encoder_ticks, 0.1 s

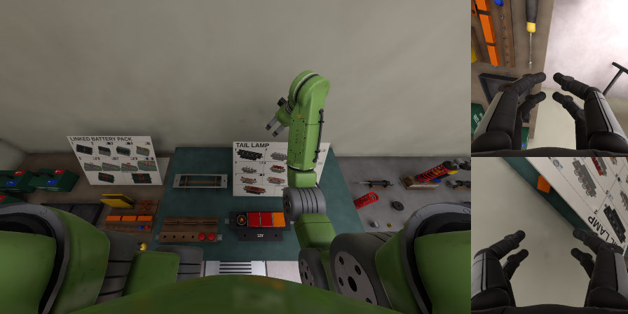R joints -2 0 62 78 118 150 -14, 579 -184 339, 44 1 -90, -62 73 -30, 75, tips 18 -46 146, 18 45 147, -18 46 147, -18 -46 146. L joints 88 -28 64 72 44 -125 -37, 91 588 124, 0 15 -99, -99 -14 -3, 10, tips 18 13 146, 18 -13 146, -18 -13 146, -18 13 146. Torso joints 835. Base. Head 0 57. Camera 101 0 818, 55 0 -84, 0 -100 0
2030,2043,2753,2941,3389,3758,1891,75,18,-46,146,18,45,147,-18,46,147,-18,-46,146,3055,1734,2781,2867,2545,630,1631,10,18,13,146,18,-13,146,-18,-13,146,-18,13,146,835,0,0,2048,2047,2696

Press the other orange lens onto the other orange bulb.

2073,2154,2676,2864,3402,3759,1981,76,18,-47,147,18,45,146,-18,45,146,-18,-46,146,3054,1733,2781,2868,2544,630,1632,10,18,13,146,18,-14,146,-18,-13,146,-18,13,146,835,0,0,2048,2048,2694
